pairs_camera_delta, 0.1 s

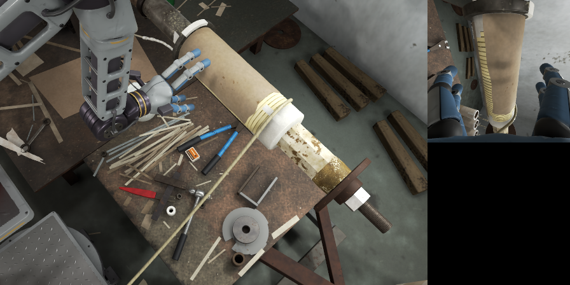R -51 -152 921, 72 -40 57, 28 -58 -76, 126, tips 18 -78 144, 18 78 145, -18 78 144, -18 -78 145. Camera 1321, 5 -42 -90

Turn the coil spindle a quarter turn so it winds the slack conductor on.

position x=+4 y=-2 z=+2 rotation rx=+0.0 ry=+0.0 rz=+0.0 thumb thumb_x=+0 thumb_y=+3 thumb_z=+2 index index_x=+0 index_y=-3 index_z=+2 middle middle_x=+0 middle_y=-3 middle_z=+2 ring ring_x=+0 ring_y=+3 ring_z=+2
